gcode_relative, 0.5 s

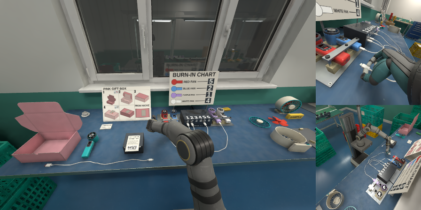R 588 59 50, 53 -1 -85, 1 -100 2, 2, tips 16 27 91, 15 47 92, 6 37 53. Base. Camera 29 155 617, 85 -4 -53, -4 -100 0

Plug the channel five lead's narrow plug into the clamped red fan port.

G91 G1 X25.6 Y0.1 Z-4.6 A-0.6 B1.7 C-0.2 S0.0
M100 (thumb) 1.2 9.0 -7.1
M100 (index) 2.5 -8.1 -7.2
